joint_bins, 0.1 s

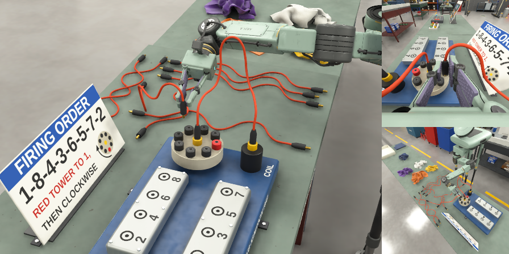R joints -80 112 100 100 133 105 -111, 644 487 191, -10 93 -36, 99 10 0, 15. Torso joints 618. Base. Camera 124 1543 911, 35 -74 -57, -90 -43 0

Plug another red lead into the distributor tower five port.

127 127 130 125 131 123 129 0 128 128 128 128
